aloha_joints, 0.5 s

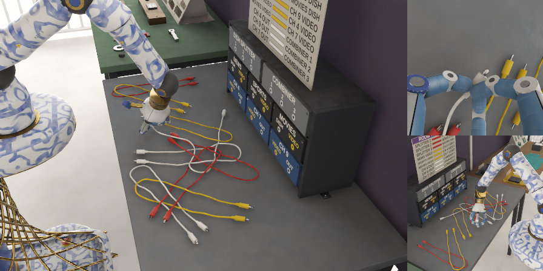R joints 21 47 10 106 25 48 -82, 457 20 854, -17 49 -86, 68 69 26, 3, tips 0 -13 133, 2 1 126, -8 11 132. Torso joints 572. Base. Camera 318 -1067 1628, 23 76 -60, 96 -29 -1
[0.373, 0.819, 0.183, 1.849, 0.436, 0.836, -1.437, 0.02, 0.000, -0.013, 0.133, 0.002, 0.001, 0.126, -0.008, 0.011, 0.132, 0.572, 0.000, 0.000, 0.000]

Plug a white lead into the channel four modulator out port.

[0.392, 0.860, 0.185, 1.877, 0.417, 0.790, -1.495, 0.01, 0.000, -0.013, 0.133, 0.002, 0.002, 0.126, -0.008, 0.011, 0.132, 0.572, 0.000, 0.000, 0.000]
